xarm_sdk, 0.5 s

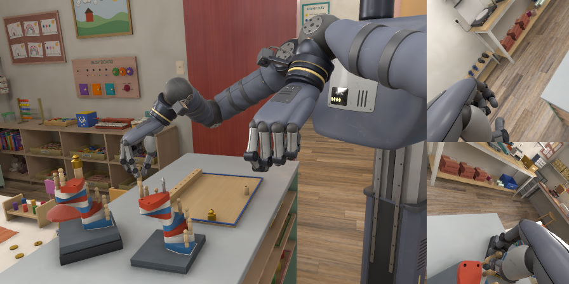R 539 -288 258, 8 -2 -100, 97 -22 8, 2, tips 15 37 124, 24 53 126, 7 55 125, -10 43 56, -22 42 51. L 453 115 353, 0 0 -100, -98 -18 0, 9, tips 18 -30 106, 18 -64 107, 7 -44 74, -10 -40 66, -22 -39 59. Base. Camera 782 494 541, -49 -83 -26, -85 52 -5
right.set_servo_cartesian([538.7, -287.8, 257.6, 175.5, 0.3, 77.3])
right.set_gripper_position(20)
right.move_thumb(14.7, 36.8, 124.1)
right.move_index(24.2, 53.0, 126.0)
right.move_middle(6.6, 55.1, 125.0)
right.move_ring(-10.1, 43.0, 55.8)
right.move_little(-21.8, 41.6, 50.6)
left.set_servo_cartesian([452.8, 114.6, 353.4, -180.0, -0.3, -79.5])
left.set_gripper_position(81)
left.move_thumb(17.7, -29.6, 106.2)
left.move_index(17.6, -63.9, 107.5)
left.move_middle(6.5, -43.6, 73.8)
left.move_ring(-10.0, -40.4, 65.8)
left.move_little(-21.8, -39.4, 59.1)
base.move(0.0, 0.0, 0.0)

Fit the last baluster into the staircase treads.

right.set_servo_cartesian([537.8, -289.6, 249.8, 176.0, -2.2, 77.7])
right.set_gripper_position(4)
right.move_thumb(15.8, 45.4, 121.2)
right.move_index(22.4, 46.7, 123.5)
right.move_middle(6.0, 50.7, 122.8)
right.move_ring(-10.0, 42.6, 55.8)
right.move_little(-21.2, 41.3, 50.9)
left.set_servo_cartesian([452.8, 114.5, 353.5, -180.0, -0.3, -79.5])
left.set_gripper_position(83)
left.move_thumb(17.7, -29.3, 106.3)
left.move_index(17.6, -63.9, 107.3)
left.move_middle(6.5, -43.7, 73.6)
left.move_ring(-10.0, -40.5, 65.6)
left.move_little(-21.4, -39.9, 58.8)
